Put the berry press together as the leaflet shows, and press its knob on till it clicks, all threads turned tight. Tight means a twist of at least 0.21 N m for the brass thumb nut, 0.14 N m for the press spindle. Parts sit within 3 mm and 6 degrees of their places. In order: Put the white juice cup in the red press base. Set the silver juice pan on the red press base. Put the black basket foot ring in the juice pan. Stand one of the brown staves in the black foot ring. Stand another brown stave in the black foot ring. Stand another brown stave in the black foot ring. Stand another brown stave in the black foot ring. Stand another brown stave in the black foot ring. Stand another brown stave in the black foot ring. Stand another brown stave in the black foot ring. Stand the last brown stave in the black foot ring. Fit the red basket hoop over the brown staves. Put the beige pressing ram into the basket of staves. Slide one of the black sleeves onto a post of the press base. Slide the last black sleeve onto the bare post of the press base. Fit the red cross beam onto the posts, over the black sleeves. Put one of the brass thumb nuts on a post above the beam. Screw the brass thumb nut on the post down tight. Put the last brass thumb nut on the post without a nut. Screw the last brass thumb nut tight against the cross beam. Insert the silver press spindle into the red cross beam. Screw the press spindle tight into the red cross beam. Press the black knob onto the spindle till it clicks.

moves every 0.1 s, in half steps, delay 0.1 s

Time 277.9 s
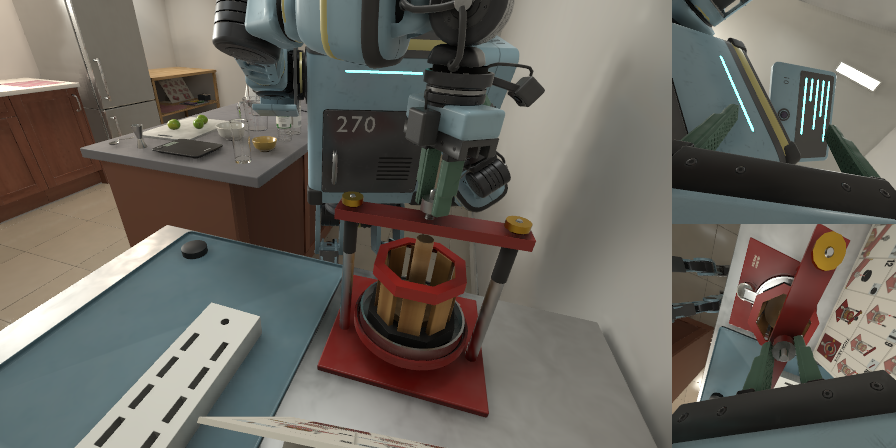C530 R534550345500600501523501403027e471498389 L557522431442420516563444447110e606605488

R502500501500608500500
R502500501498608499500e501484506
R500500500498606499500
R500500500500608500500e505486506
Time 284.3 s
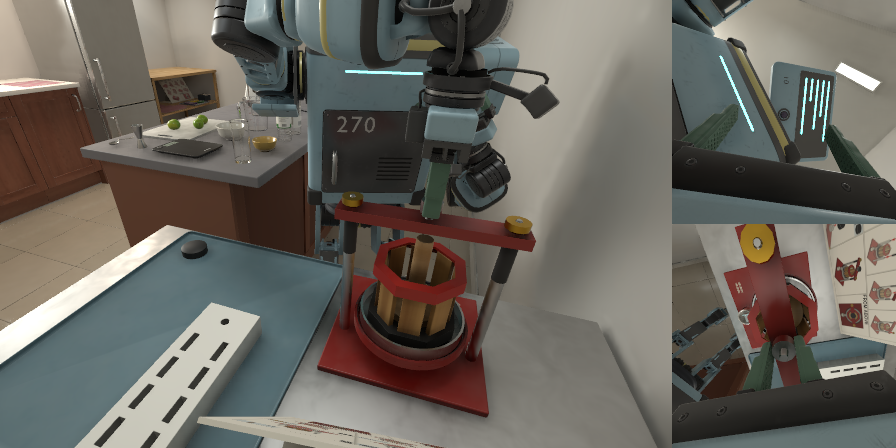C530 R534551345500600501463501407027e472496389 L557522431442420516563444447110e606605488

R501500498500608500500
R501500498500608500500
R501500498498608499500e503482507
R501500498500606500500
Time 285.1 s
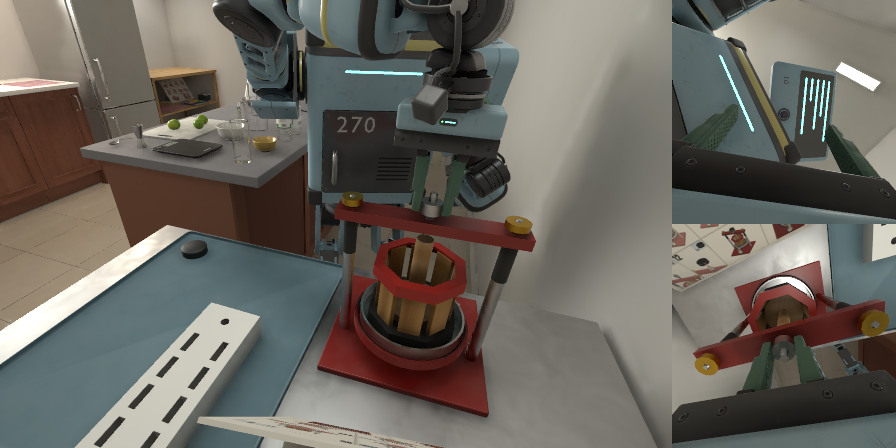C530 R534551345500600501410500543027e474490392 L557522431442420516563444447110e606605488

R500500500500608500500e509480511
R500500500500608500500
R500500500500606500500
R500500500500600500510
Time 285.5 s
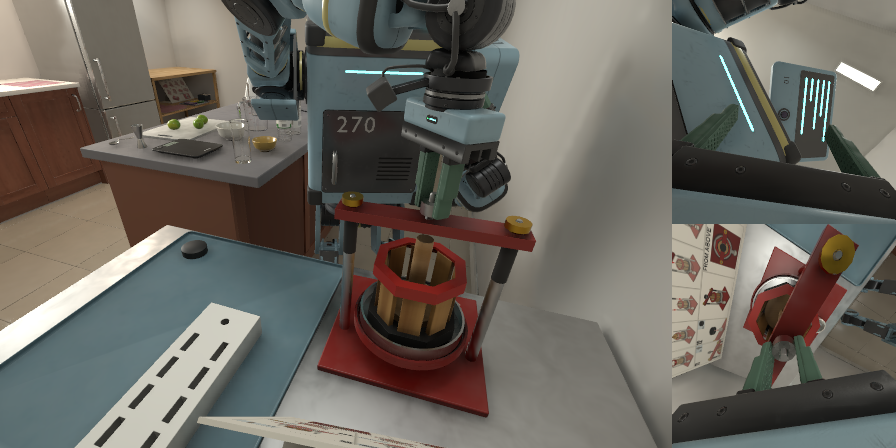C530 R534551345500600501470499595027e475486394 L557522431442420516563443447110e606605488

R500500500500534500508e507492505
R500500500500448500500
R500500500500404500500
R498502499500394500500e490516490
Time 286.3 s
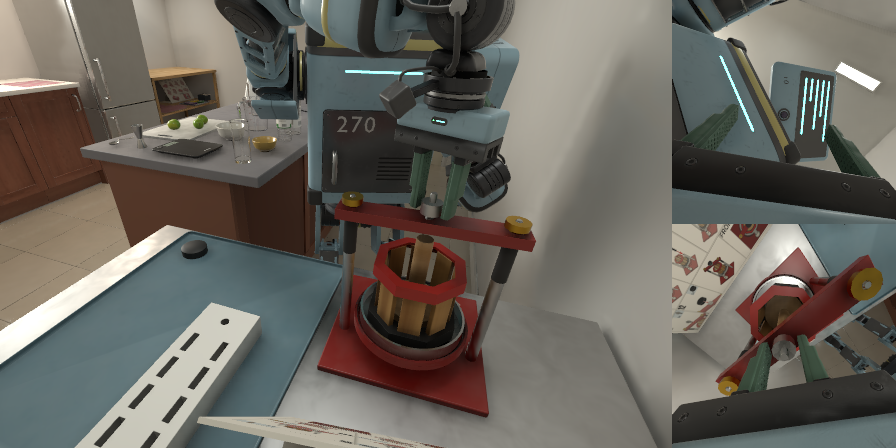C530 R535551345500600501422500562035e474490392 L557522431442420516563444447110e606605488

R500500500500392500500e495514494
R500500500500394500500
R500500500500394500500e496512495
R500502500500394500500
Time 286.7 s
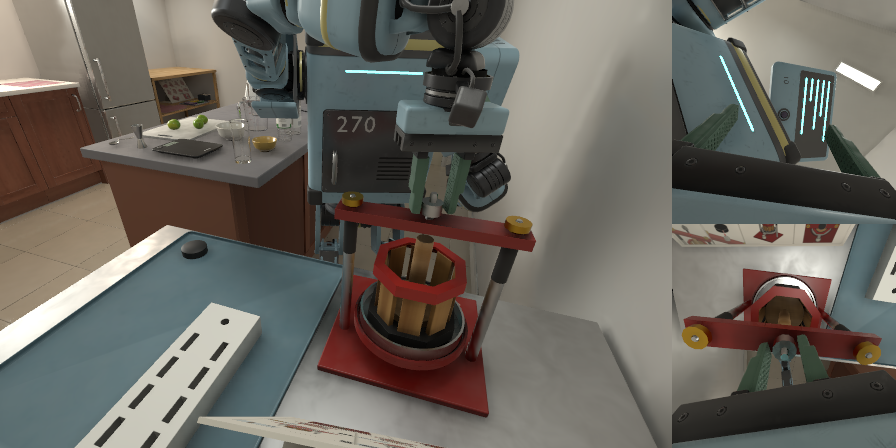C530 R535551345500600500401500485035e472493390 L557522431442420516563443447110e606605488

R500500500499392502500
R500500500499392502500e501510496
R500500500500392500500
R502500501500394500500
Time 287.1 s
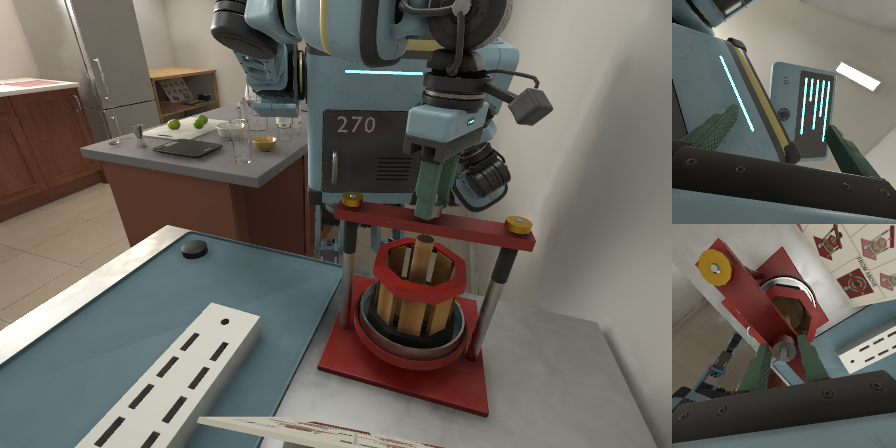C530 R535551345500600500435500424035e472496389 L557522431442420516563444447110e606605488

R500502500502392501500e502510497
R500500500500392500500
R500498500500394500500
R500500500499394502500e499510497
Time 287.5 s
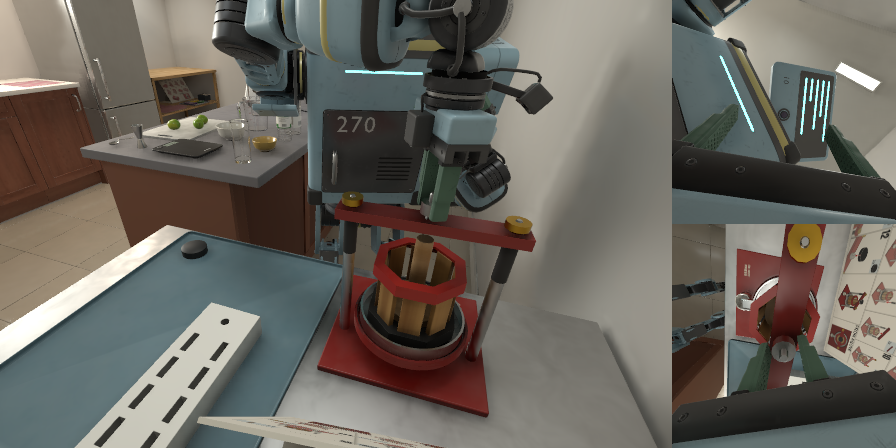C530 R535551345500600501511501401035e471498388 L557522431442420516563444447110e606605488

R500500500500392500500
R500500500500392500500e499508497
R498502499500394500500
R500500500500394500500
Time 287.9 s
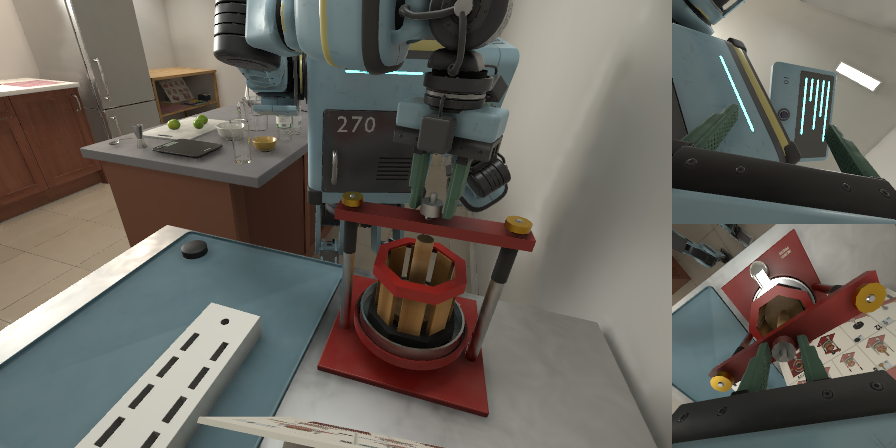C530 R535551345500600501586500449035e471501387 L557522431442420516563444447110e606605488

R500502500500392500500e499506497
R500500500500392500500
R500498500500392500500
R500500500500396500500e500506500
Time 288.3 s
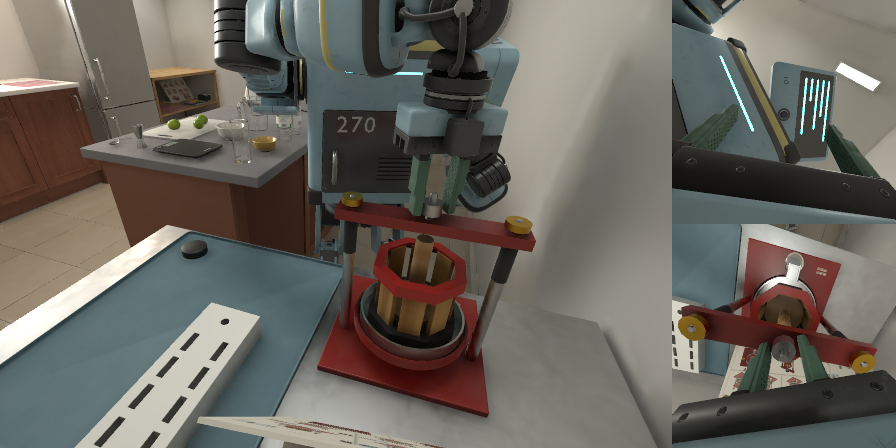C530 R535551345500600501599500517035e471503387 L557522431442420516563444447110e606605488

R500500500500430500500
R500500500500472500500
hold
hold
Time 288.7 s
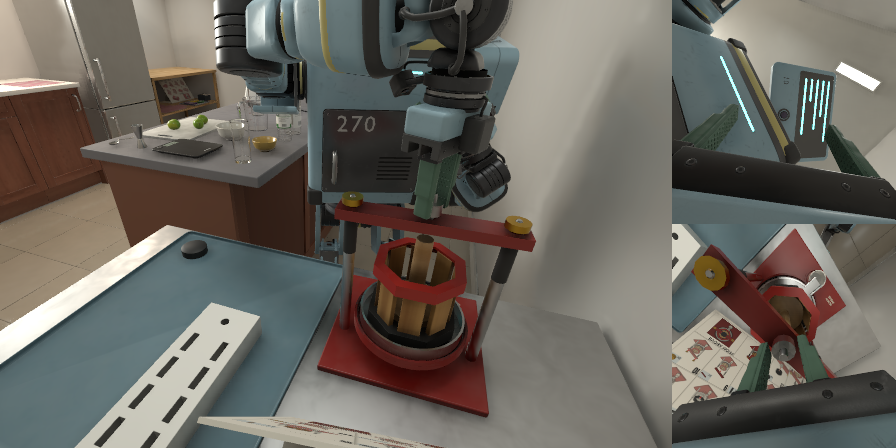C530 R534551345500600501570500571035e471504387 L557522431442420516563444447110e606605488

hold
hold
R500500500500546500480
R500500500500590500500e499492502
R500500500500606500500
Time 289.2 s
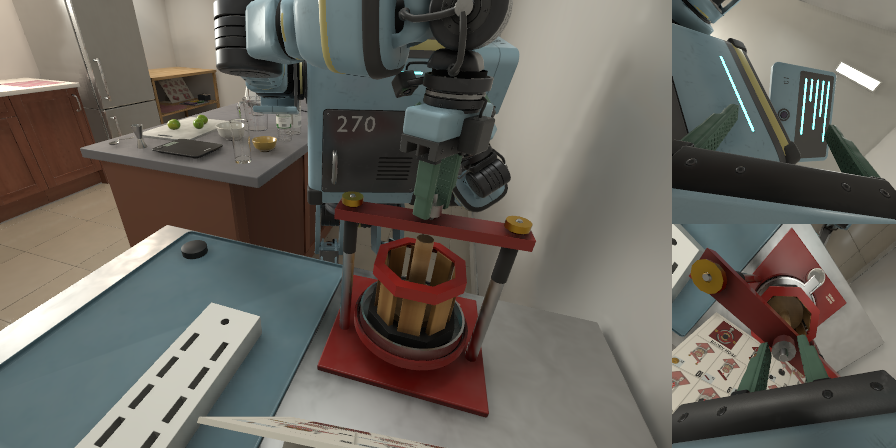C530 R534551345500600501579500561029e471504387 L557522431442420516563444447110e606605488

R500500500500606500500
R500500500500608500500e501490503
R500500500500608500500
R502500501500606500500e501488503
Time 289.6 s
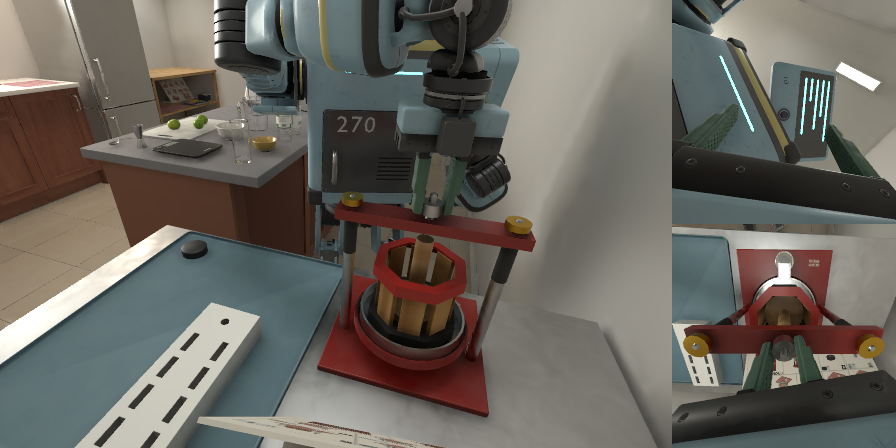C530 R534551345500600501599500485027e471502387 L557522431442420516563444447110e606605488

R500500500500608500500
R500500500500608500500
R500500500500608500500e501488506
R502500501500608500500
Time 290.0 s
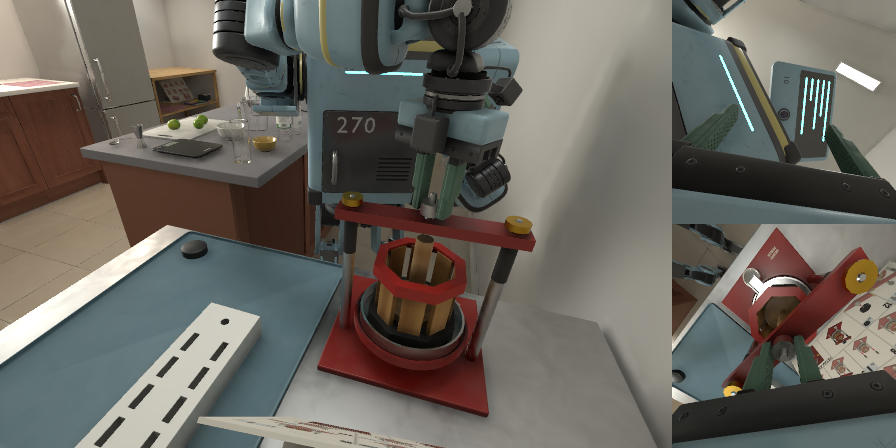C530 R534551345500600501557501418027e471500388 L557522431442420516563444447110e606605488

R502500501500606500500
R500500500500608500500e502486504
R500500500500608500500
R500500500500606500500
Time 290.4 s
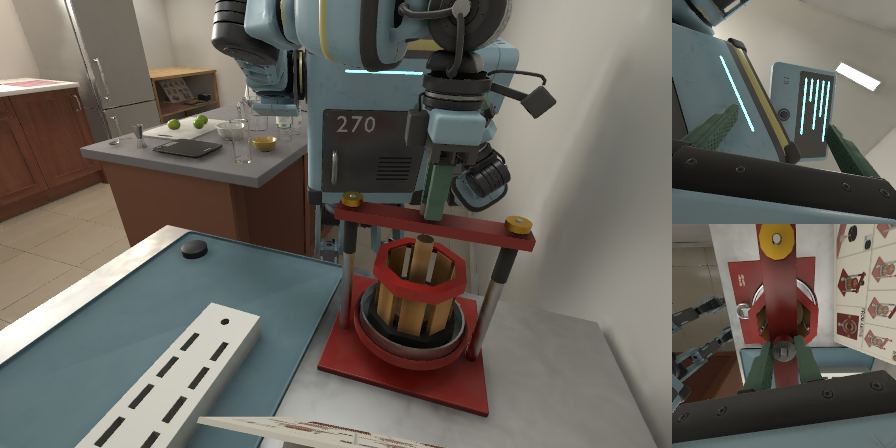C530 R534551345500600501478501402027e471497389 L557522431442420516563444447110e606605488

R500500500500606500500e505484506
R501500498500608500500
R501500498500608500500
R501500498500608500500e505484506
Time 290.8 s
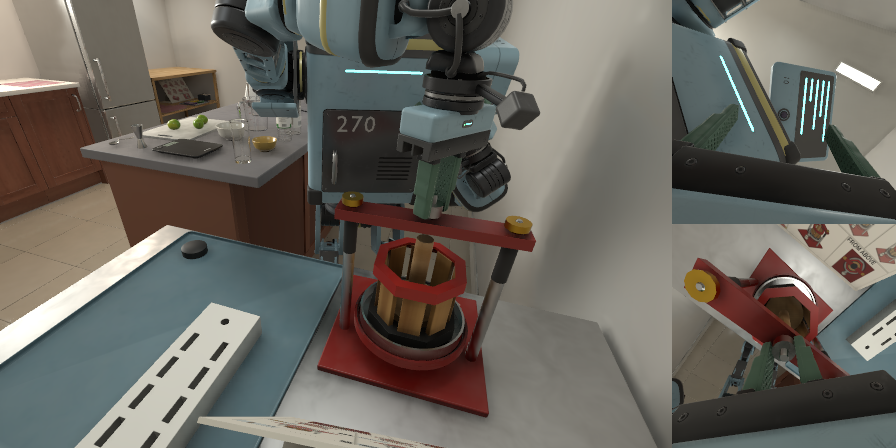C530 R534552345500600501414500449027e472494390 L557522431442420516563444447110e606605488

R500500500500608500500
R500500500500608500500
R500500500500608500500e507484507
R501500498500608500500
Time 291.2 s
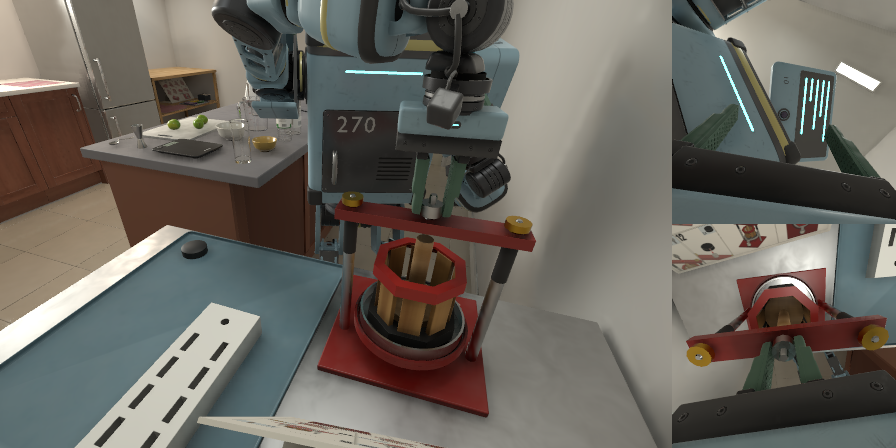C530 R534552345500600501404500527027e473492391 L557522431442420516563444447110e606605488

R501500498500608500500e510482510
R500500500500608500500
R500500500500606500500
R500500500500606500500e509482511
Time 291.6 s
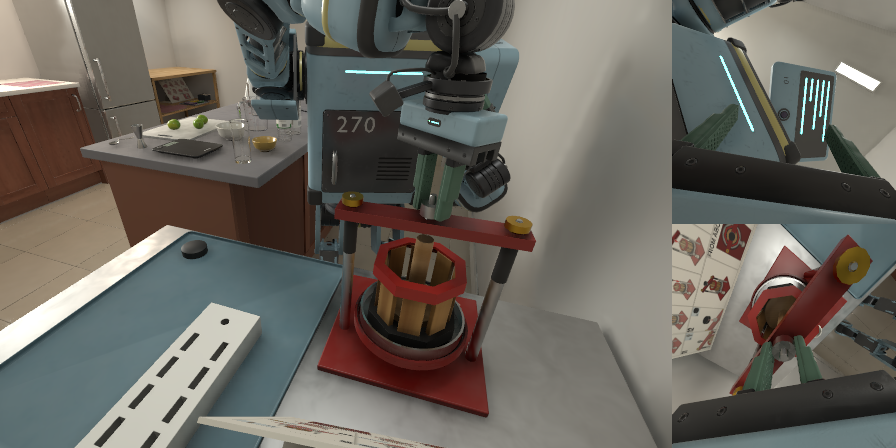C530 R534552345500600501455499589027e475488393 L557522431442420516563444447110e606605488

R500500500500592500510
R500500500500518500508
R500500500500436500500
R498502499500398500500e491514492
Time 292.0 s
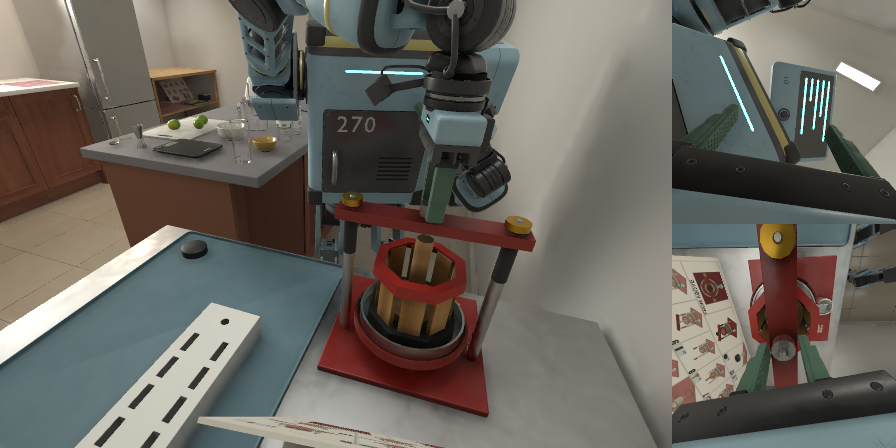C530 R535552345500600501510499599037e476486394 L557522431442420516563444447110e606605488

R500500500500392500500
R500500500500394500500
R500500500500394500500e493514493
R500500500500392500500
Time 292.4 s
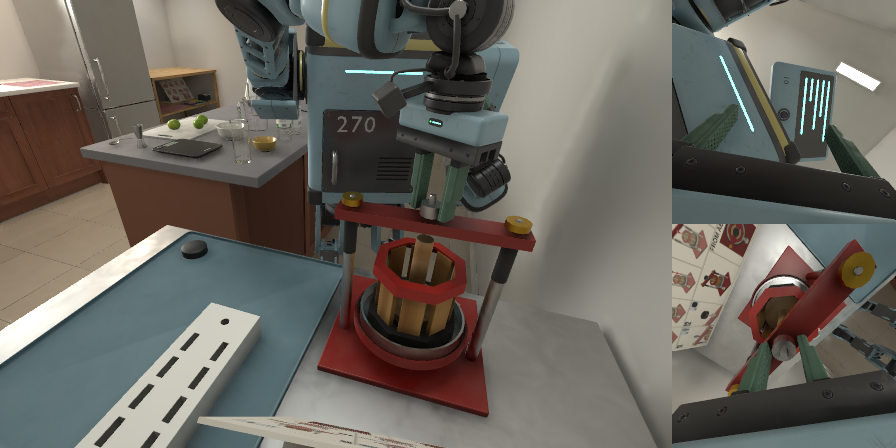C530 R535552345500600501441500581035e474490392 L557522431442420516563444447110e606605488

R500500500500394500500
R500502500500394500500e495514494
R500500500500394500500
R500498500499392502500
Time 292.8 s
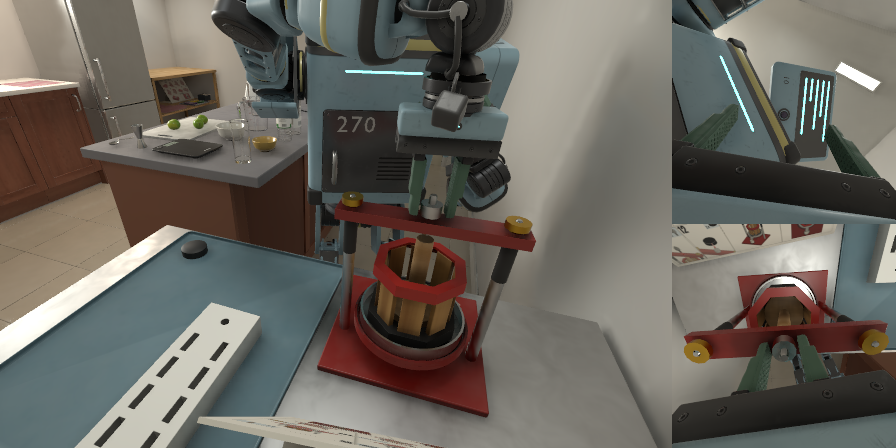C530 R535552345500600501400500502035e472493390 L557522431442420516563444447110e606605488

R500502500499392502500e499512494
R500500500500392500500
R500500500500394500500
R500500500500392500500e498510496
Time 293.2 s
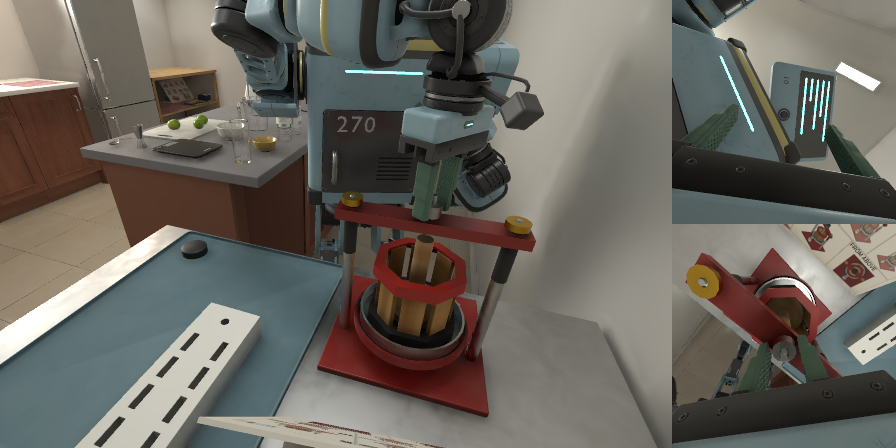C530 R535552345500600500430500428035e472496389 L557522431442420516563444447110e606605488

R500500500500392500500
R500500500500392500500
R500502500500392500500e501510496
R500500500499394502500
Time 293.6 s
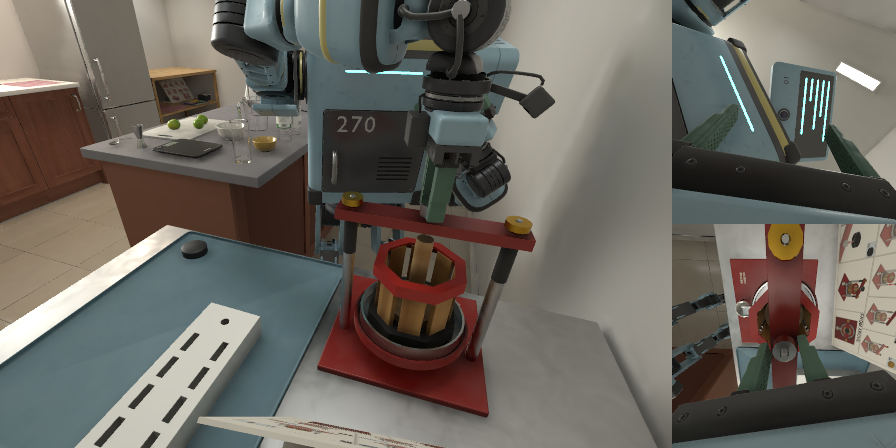C530 R535552345500600501505501400035e471499388 L557522431442420516563444447110e606605488

R500500500499392502500
R500502500500394500500e498510496
R500500500500394500500
R500498500500392500500
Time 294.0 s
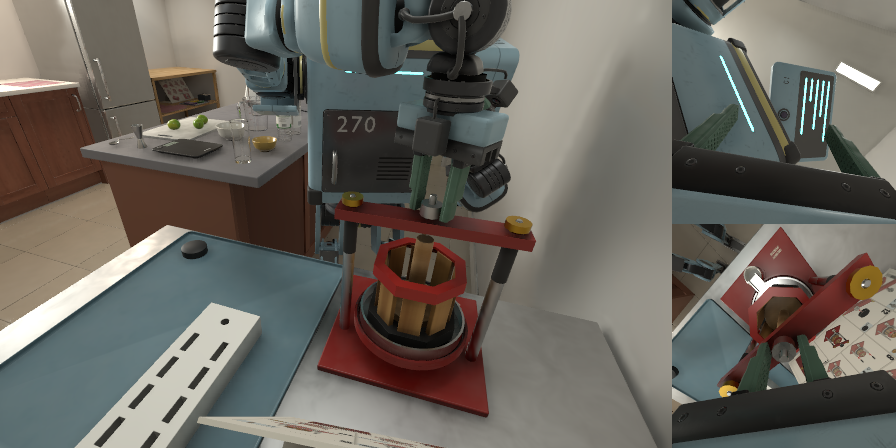C530 R535552345500600500569500428035e471501387 L557522431442420516563444447110e606605488

R500498500500392500500e501506498
R500500500500394500500
R500500500500394500500
R500502500500392500500e499506497
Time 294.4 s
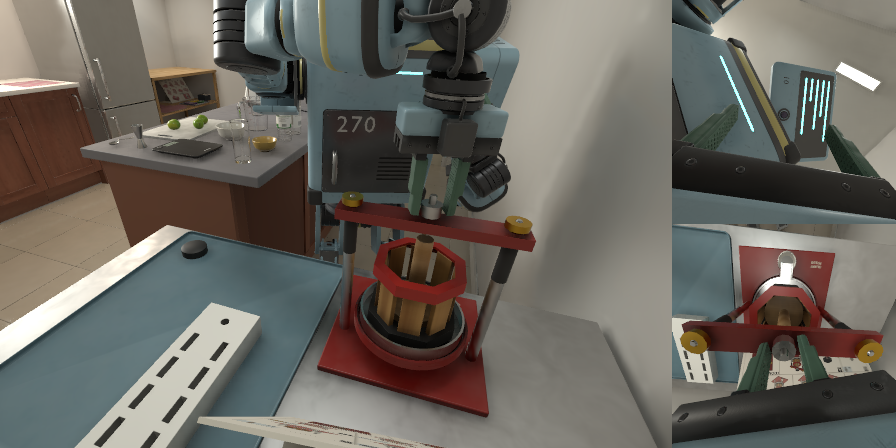C530 R535551345500600500599500511035e470503387 L557522431442420516563444447110e606605488

R500500500500398500500
R500500500500438500500
R500500500500478500500
hold
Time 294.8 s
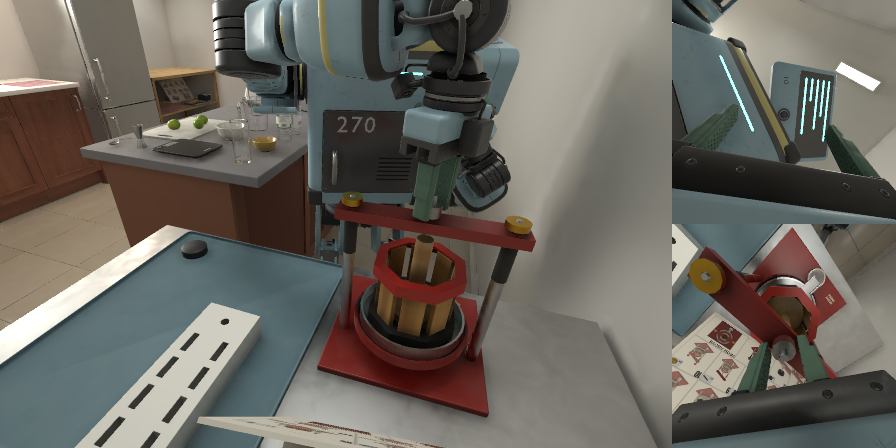C530 R534552345500600501571499570035e470504386 L557522431442420516563444447110e606605488

hold
R500500500500546500480
R500502500500592500500e501490503
R500502500500606500500
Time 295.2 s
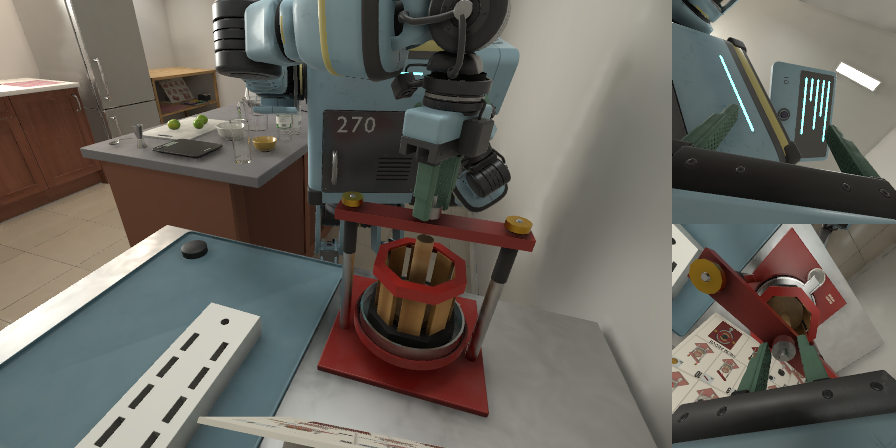C530 R534552345500600501573500568035e470504386 L557522431442420516563444447110e606605488

R500500500500606500500
R500500500500608500500e501490503
R500500500500608500500
R500500500500608500500
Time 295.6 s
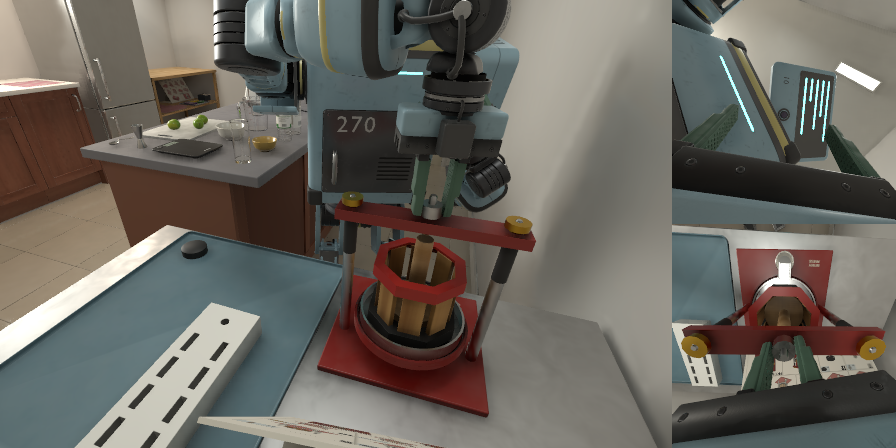C530 R534552345500600501599500485027e471502387 L557522431442420516563444447110e606605488

R500500500500606500500e501488503
R500500500500608500500
R500500500500608500500
R500500500500608500500e502488504
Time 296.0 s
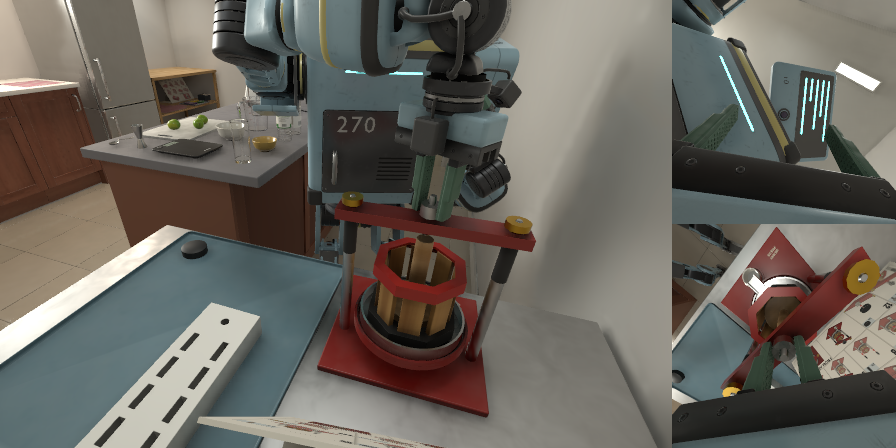C530 R534552345500600501557501418027e471500388 L557522431442420516563444447110e606605488

R500500500500608500500
R500500500500608500500
R500500500500608500500e504486505
R500500500500608500500
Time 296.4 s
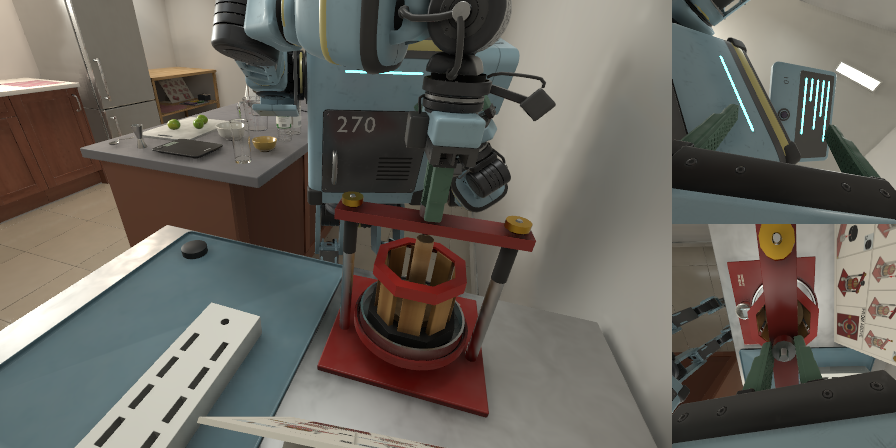C530 R534552345500600501478501402027e471498388 L557522431442420516563444447110e606605488

R500500500500608500500
R500500500500606500500e504484505
R500500500500606500500
R500500500500608500500
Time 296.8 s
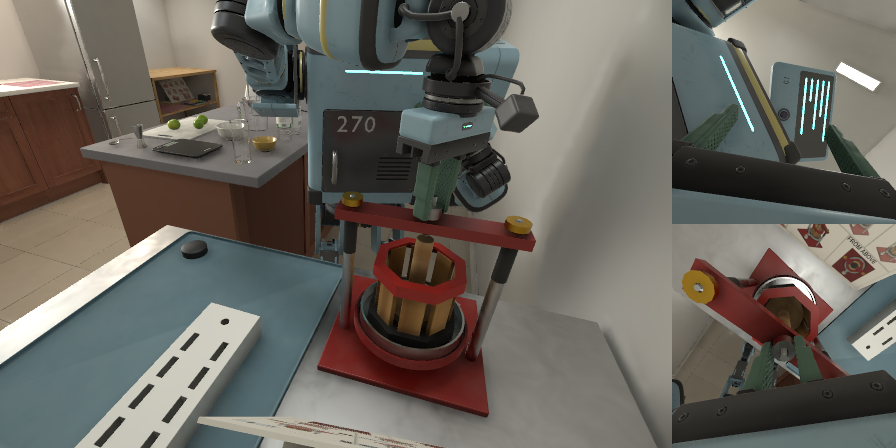C530 R534552345500600501420500441027e472495389 L557522431442420516563444447110e606605488

R500500500500608500500e505484506
R500500500500608500500
R500500500500608500500e507484507
R500500500500608500500
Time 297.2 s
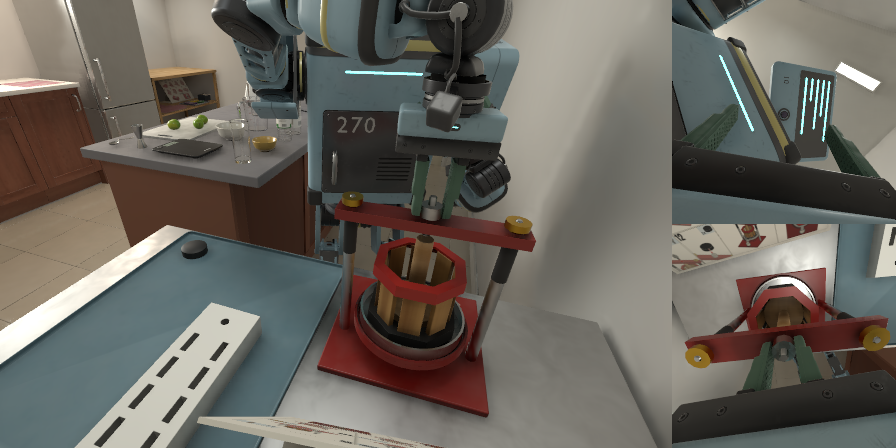C530 R534552345500600501402500518027e473492391 L557522431442420516563444447110e606605488

R500500500500606500500e509482508
R500500500500606500500
R500500500500608500500
R500500500500608500500e512482511
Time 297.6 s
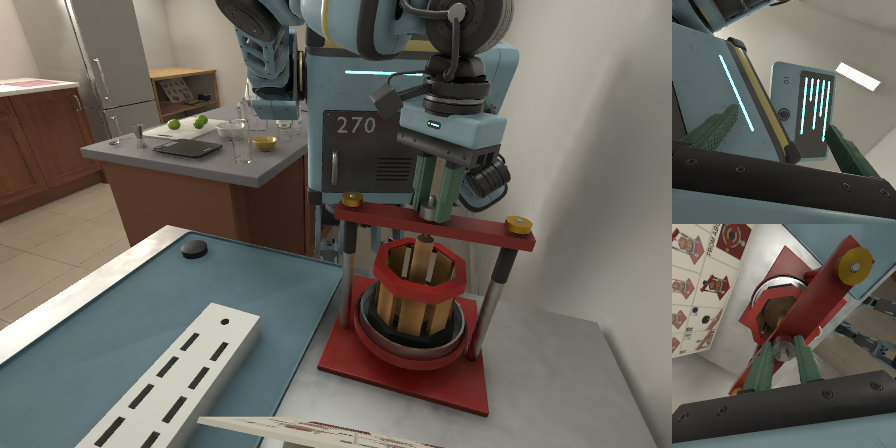C530 R534552345500600501445499584027e474489392 L557522431442420516563444447110e606605488

R500500500500594500510
R500500500500518500508
R500502500500436500500
R500500500500398500500e491514492
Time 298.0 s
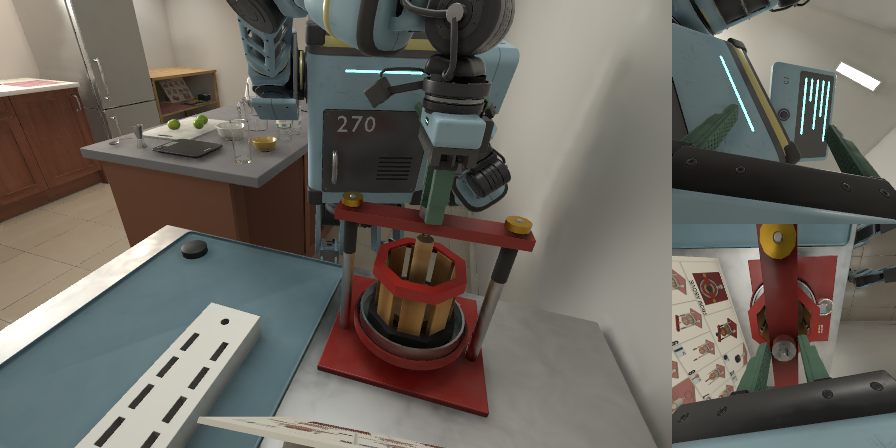C530 R535552345500600501505499600035e476486394 L557522431442420516563444447110e606605488

R500500500500392500500
R500500500500394500500
R500500500500394500500e495514494
R500500500500392500500
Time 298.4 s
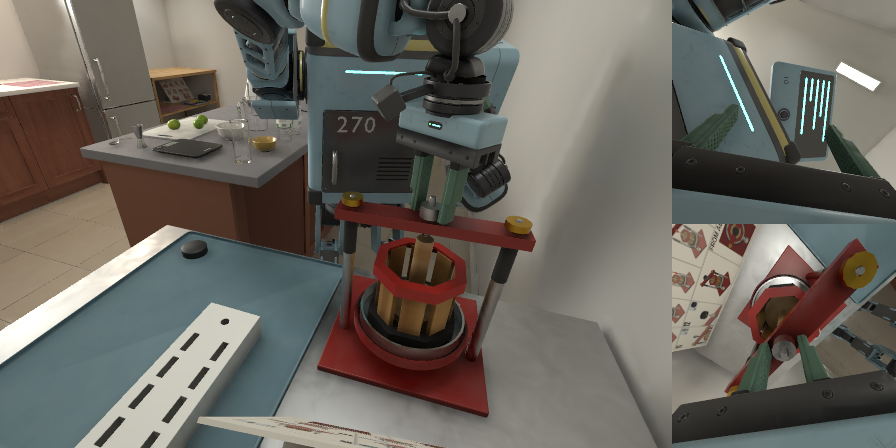C530 R535552345500600501441499580035e474490391 L557522431442420516563444447110e606605488

R500500500500392500500
R498504499500394500500e496514492
R501500498500394500500
R502498501499392502500
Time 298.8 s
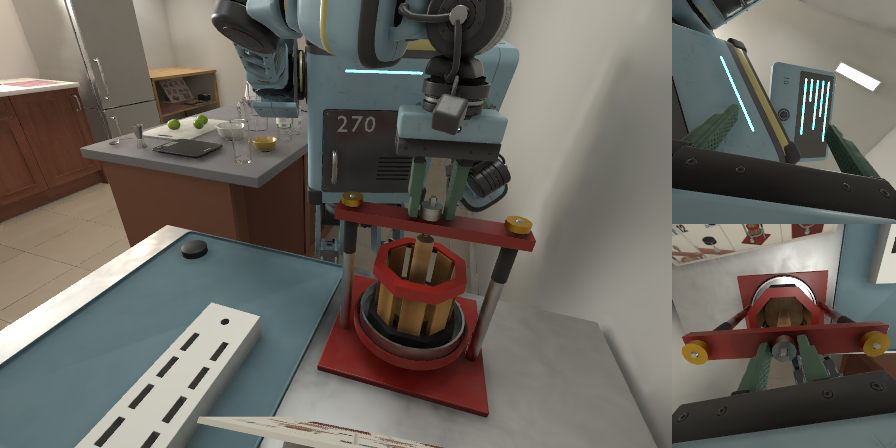C530 R534553345500600501400500502035e472493390 L557523431442420516563444447110e606605488

R500500500499392502500e496512495
R500500500500394500500
R500500500500392500500e495510497
R500500500500392500500
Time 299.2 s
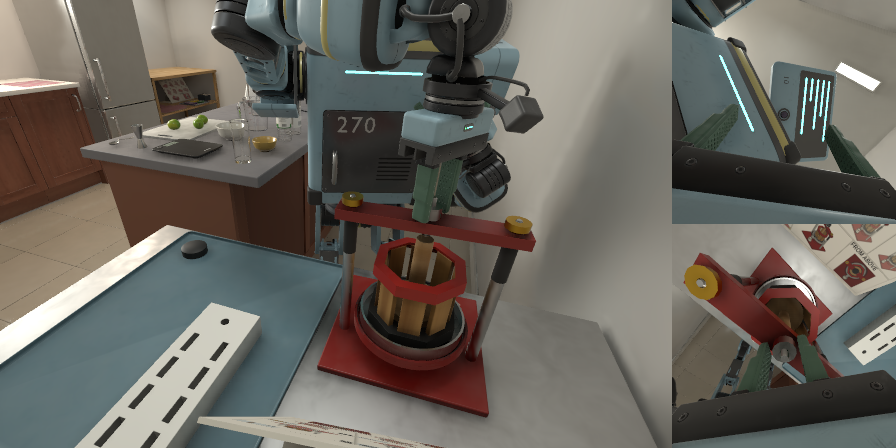C530 R535553345500600500430500428035e472497389 L557522431442420516563444447110e606605488

R500500500500392500500
R500502500500394500500e499510497
R498500499500394500500
R500498500500394500500
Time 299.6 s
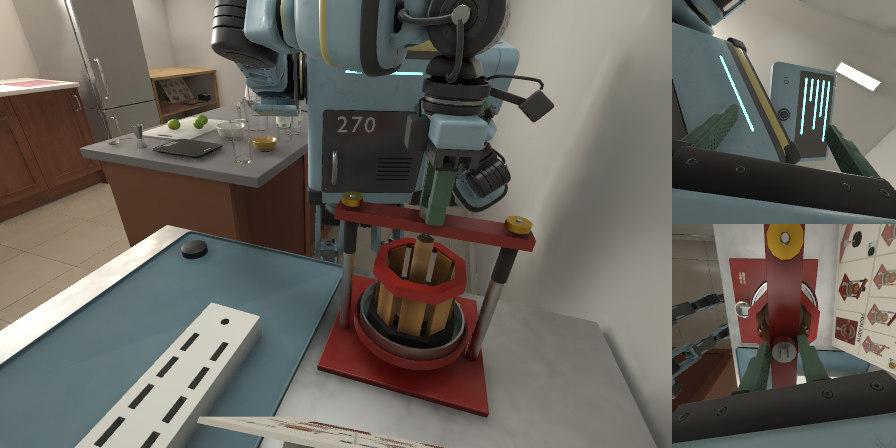C530 R535553345500600501505500400035e471499388 L557522431442420516563444447110e606605488

R500504500499394502500e501510496
R500500500499392502500
R500500500500392500500
R500500500500392500500e499506497
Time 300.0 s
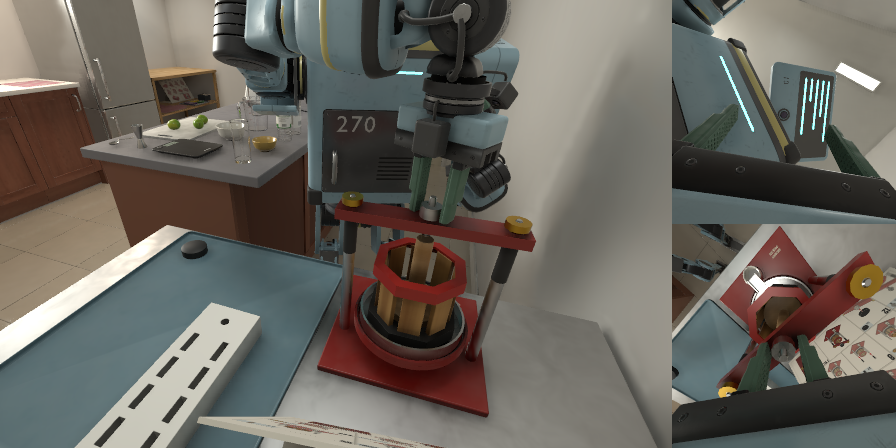C530 R535553345500600500576500435035e471501387 L557522431442420516563444447110e606605488

R498500499500392500500
R500498500500392500500
R500500500500394500500e499506497
R500500500500392500500
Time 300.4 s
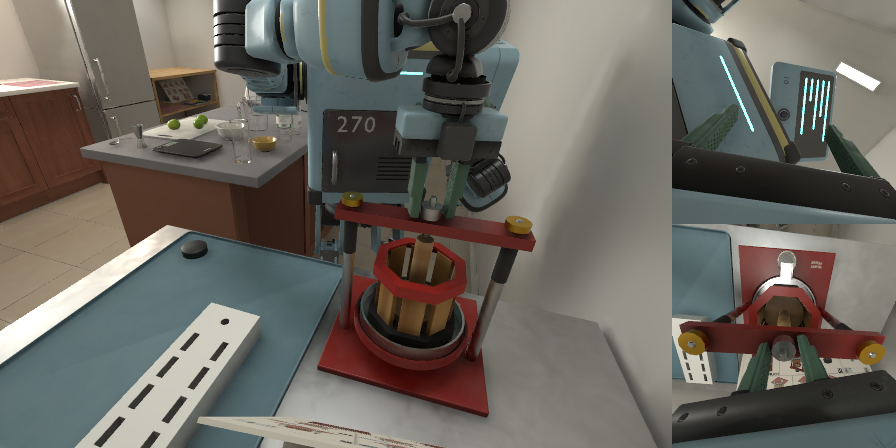C530 R535552345500600501599500511035e470504387 L557522431442420516563444447110e606605488

R500500500500406500480
R500500500500484500500e500498500
R500502500500566500500
R500502500500602500500
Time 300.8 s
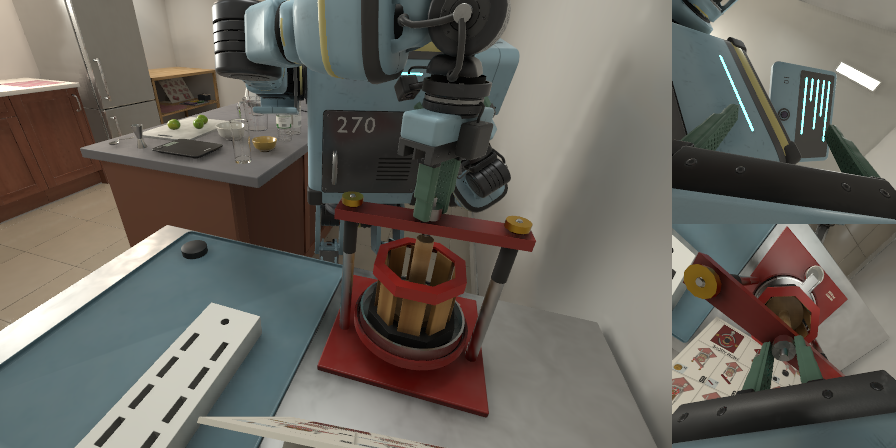C530 R534552345500600501581500559027e470504386 L557522431442420516563444447110e606605488

R500502500500608500500e501490503
R500502500500608500500
R502502501500608500500
R502502501500608500500e502490504
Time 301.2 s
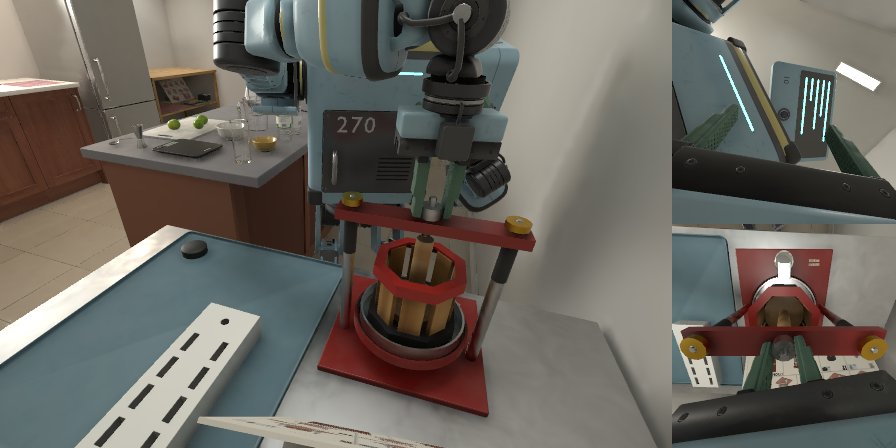C530 R534553345500600501599500484027e470503387 L557522431442420516563444447110e606605488

R502502501500608500500
R502502501500608500500
R502502501500608500500e501488503
R502502501500608500500
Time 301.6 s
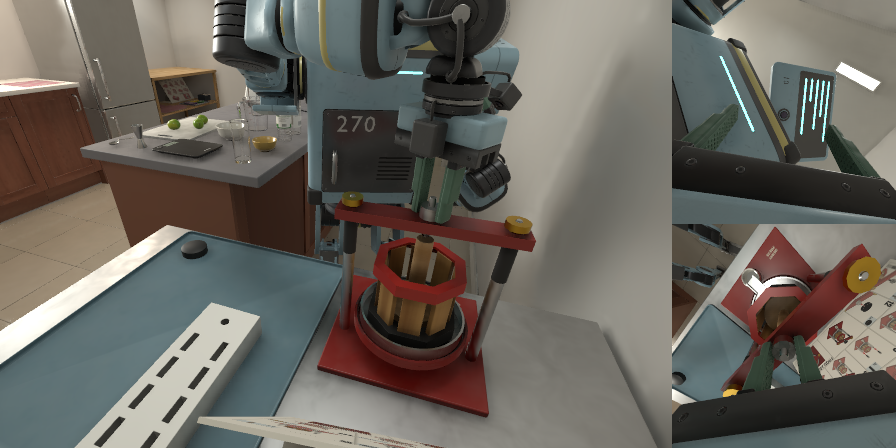C530 R534553345500600501555501417027e471501387 L557522431442420516563444447110e606605488

R502502501500608500500
R502500501500608500500e502488504
R502500501500608500500
R503500499500608500500e503486507
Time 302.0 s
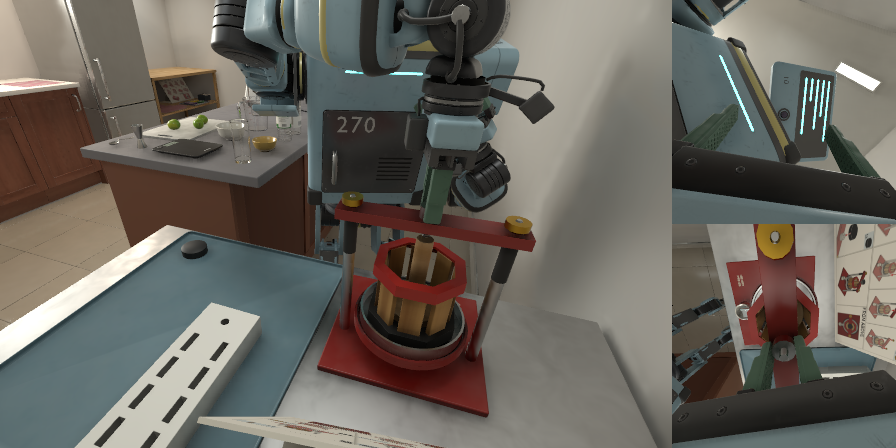C530 R534553345500600501487501401027e471498388 L557522431442420516563444447110e606605488

R501500498500608500500
R501500498500608500500e503486507
R501500498500608500500
R501500498500608500500e505484506
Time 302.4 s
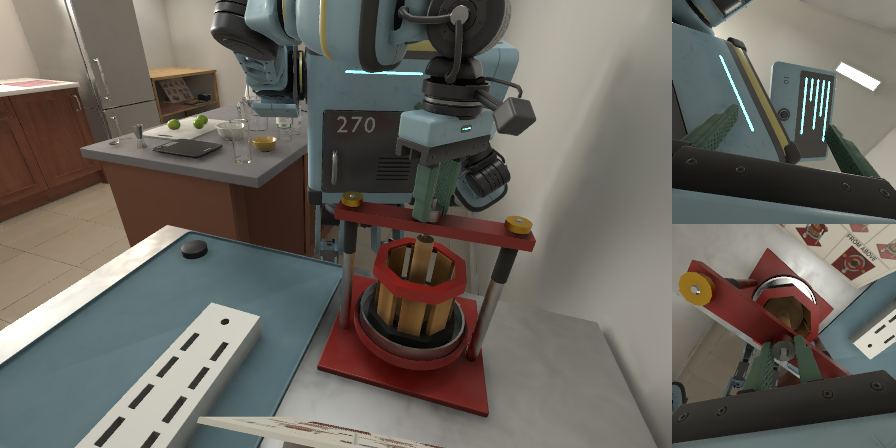C530 R534553345500600501418500442027e472496389 L557522431442420516563444447110e606605488

R501500498500608500500
R501500498500606500500
R501500498500608500500e506484509
R501500498500608500500
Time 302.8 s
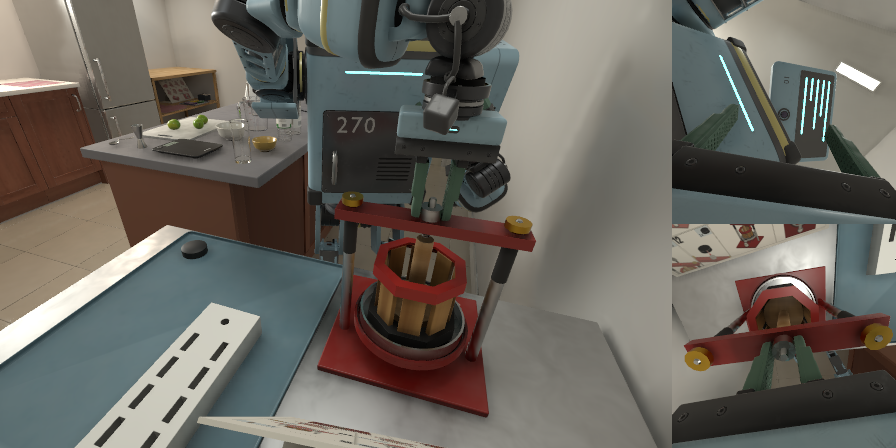C530 R534553345500600501402500520027e473493390 L557522431442420516563444447110e606605488

R501502498500602500500
R502502501500566500500
R501500498500526500500
hold
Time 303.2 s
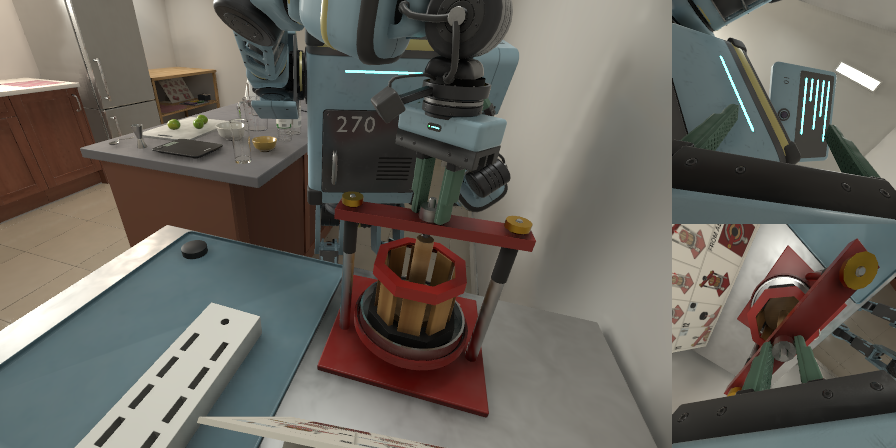C530 R534553345500600501443499582027e474490392 L557522431442420516563444447110e606605488

hold
R500500500500546500500e505486506
R500500500498590499500
R500500500499604502500
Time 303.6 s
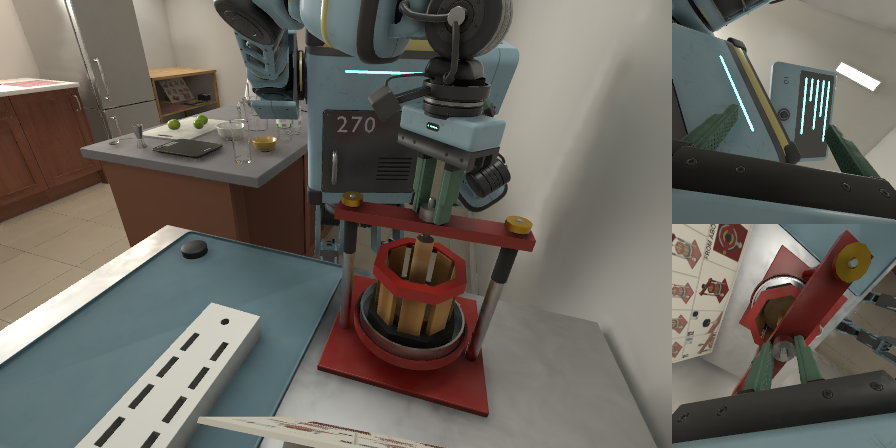C530 R534553345500600501449499586027e474489392 L557522431442420516563444447110e606605488

R500500500500598500500e513484509
R498500499500562500500
R500500500500524500500
hold
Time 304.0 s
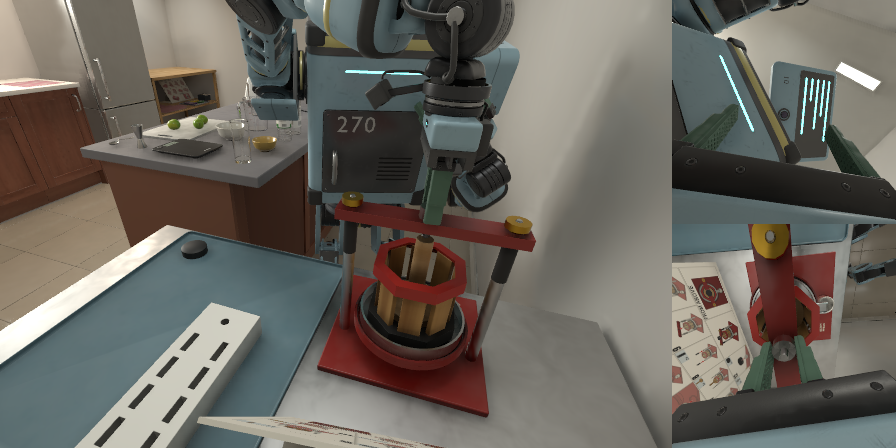C530 R535553345500600501518499598027e476486394 L557522431442420516563444447110e606605488

hold
R500500500500502500510
R500500500500502500508
hold
